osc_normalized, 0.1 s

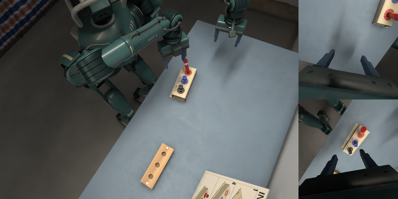R 349 45 190, 10 -6 -99, 54 84 0, 69. L 464 288 142, 0 0 -100, -98 -20 0, 81. Base. Camera 638 -380 907, -35 28 -89, 80 59 -12

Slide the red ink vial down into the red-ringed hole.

[-0.017, 0.137, -0.050, -0.024, -0.046, -0.001, 0.10, 0.000, 0.000, 0.000, 0.000, 0.000, 0.000, -0.47, 0.000, 0.000, 0.000]
